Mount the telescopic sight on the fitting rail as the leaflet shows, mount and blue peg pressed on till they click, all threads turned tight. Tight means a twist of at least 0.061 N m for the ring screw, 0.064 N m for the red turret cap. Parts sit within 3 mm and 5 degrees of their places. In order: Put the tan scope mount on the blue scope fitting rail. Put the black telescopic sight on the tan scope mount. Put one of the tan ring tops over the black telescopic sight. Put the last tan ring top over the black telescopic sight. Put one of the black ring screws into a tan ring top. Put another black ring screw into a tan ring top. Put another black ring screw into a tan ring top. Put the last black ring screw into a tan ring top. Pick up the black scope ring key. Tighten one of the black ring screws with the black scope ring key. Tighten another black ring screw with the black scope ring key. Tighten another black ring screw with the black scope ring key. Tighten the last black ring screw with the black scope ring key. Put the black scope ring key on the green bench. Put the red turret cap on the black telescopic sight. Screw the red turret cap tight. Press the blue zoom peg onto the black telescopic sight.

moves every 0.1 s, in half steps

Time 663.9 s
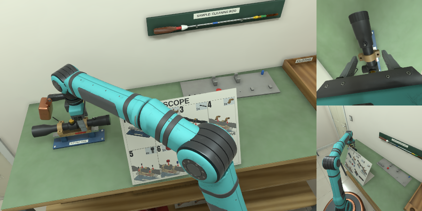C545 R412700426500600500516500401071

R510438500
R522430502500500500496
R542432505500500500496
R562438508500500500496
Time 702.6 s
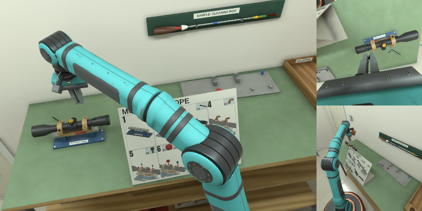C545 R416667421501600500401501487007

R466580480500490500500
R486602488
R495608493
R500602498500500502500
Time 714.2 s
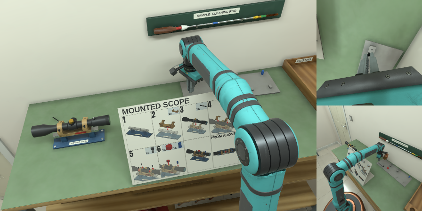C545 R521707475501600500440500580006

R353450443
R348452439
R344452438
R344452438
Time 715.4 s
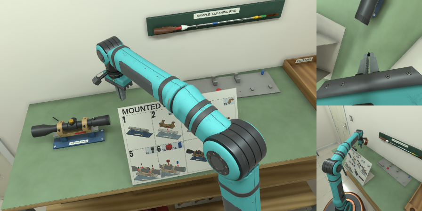C545 R447689447501600500418501558006

R341490438500408503500
R344494439498404501500
R358502444498410501500
R374512451499420502500
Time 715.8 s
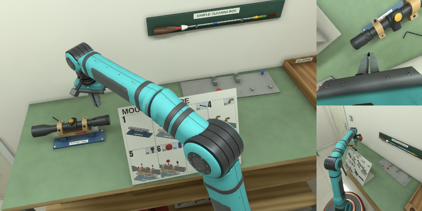C545 R423688438501600500401501511006

R402520460498436502500
R426528471498452502500
R454526481500470502500
R477526490
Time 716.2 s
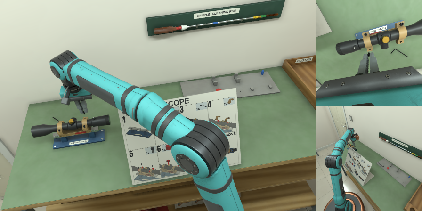C545 R411692434500600500401500486006

hold
hold
R500500498500498500500
hold
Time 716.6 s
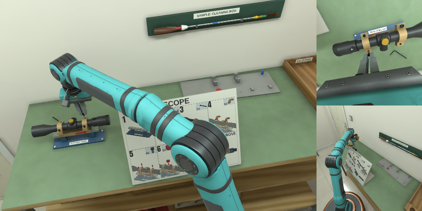C545 R410694434500600500401500484006

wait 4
R504496499
hold
hold
hold
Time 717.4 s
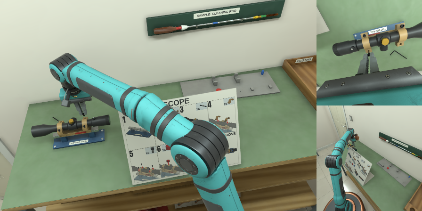C545 R410694434500600500401500484006

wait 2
R503502496
R505508497
R505512497
R502514498
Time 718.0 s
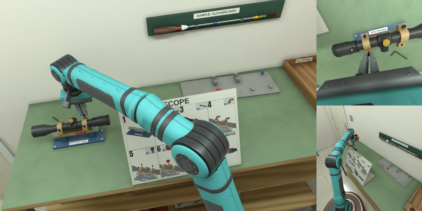C545 R411696433500600500401500484006

R502512498
R502512498
R502510498
R502506498
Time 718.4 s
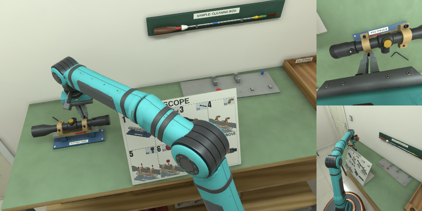C545 R411698433500600500401500484006

R502504498
R502502498
hold
R502498498
hold
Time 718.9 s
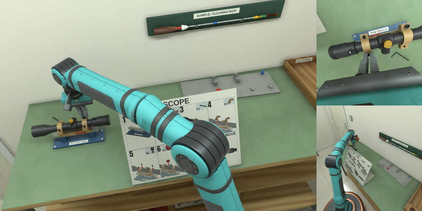C545 R411699433500600500401500484006

hold
R502498498500500500510
hold
hold
hold
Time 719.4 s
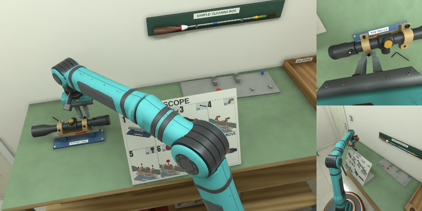C545 R411699433500600500401500484016

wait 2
R502492498
R502488498
R504480501
R508474501500502500500
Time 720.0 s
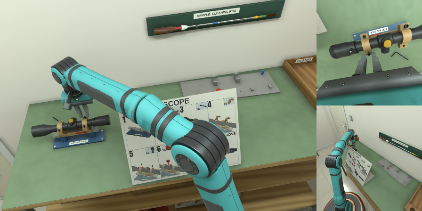C545 R411698434500600500401500484016

R523472506500506500500
R540472513500510500500
R567478523500516500500
R591488531500520500500
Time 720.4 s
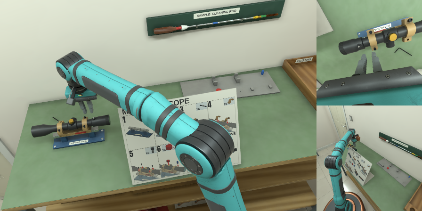C545 R417694436500600500401500490016

R618500540500526500500
R636508546502532500500
R649516552502534500500
R655518554500536500500
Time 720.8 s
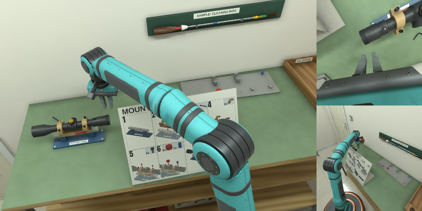C545 R438696444500600500400500506016

R656520556500536500500
R659520554500536500500
R659522555502536498500
R659520553502536498500
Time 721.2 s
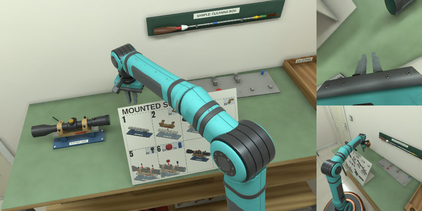C545 R463699453499600500403500526016

R657520554501536498500
R658520555500538500500
R660522556500538500500
R659520556500538500500
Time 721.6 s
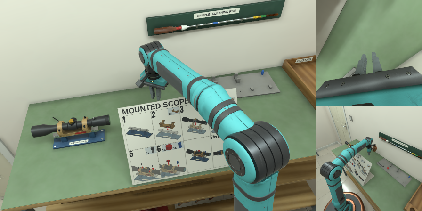C545 R487703462499600499411499545016

R659520555501536497500
R657520556501536497500
R658522556501536497500
R658522555502536499500
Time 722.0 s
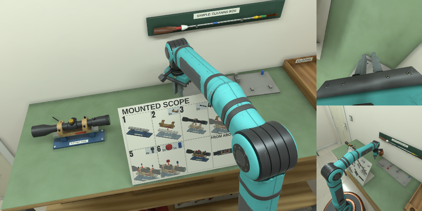C545 R512707470499600499422500562016

R654520555502536499500
R647520552502534499500
R630518547500530497500
R609514537500524497500
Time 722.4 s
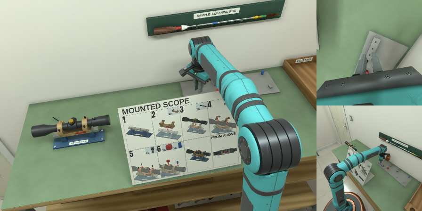C545 R534710479499600500434500575016

R581508527501518499500
R555504518501514498500
R532502511
hold
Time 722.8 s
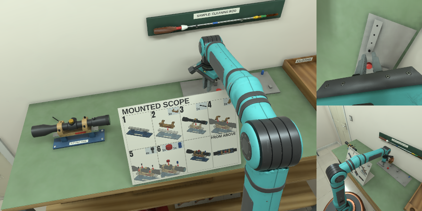C545 R543711482500600500440500580016

hold
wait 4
R498498499
R497498498
hold
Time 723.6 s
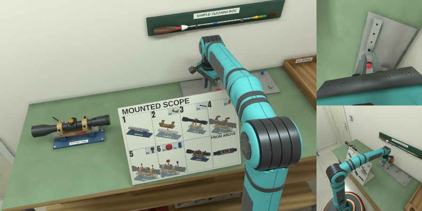C545 R543712482500600500440500580016

hold
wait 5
R498508499
R498518499
R498532499
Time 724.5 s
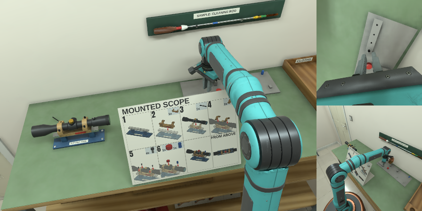C545 R543713482500600500440500580016

R500538497
R500534497
R500524497
hold
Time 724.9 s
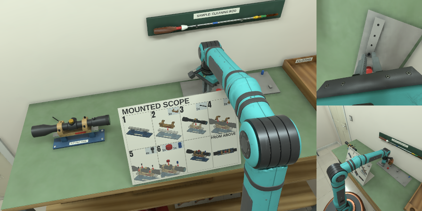C545 R543718482500600500440500580016

hold
hold
R501498498500500500483
hold
